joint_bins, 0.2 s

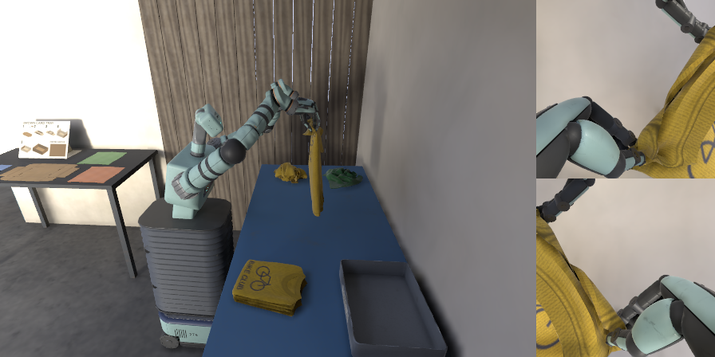R joints 135 52 -70 73 105 -94 70, 620 -86 502, 37 0 -93, 91 18 37, 2, tips 12 27 105, 18 41 105, 2 42 106. L joints 121 39 -36 71 91 -118 73, 620 70 503, 38 0 -93, -91 19 -37, 0, tips 14 -28 104, 18 -41 105, 3 -41 105. Torso joints 165. Base. Camera 566 -1331 848, -10 90 -42, 99 10 -2

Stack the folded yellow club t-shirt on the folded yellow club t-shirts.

128 128 128 128 128 128 128 1 128 128 128 128 128 128 128 128 128 128 128 128 128 128 128 128 0 128 128 128 128 128 128 128 128 128 128 128 128 128
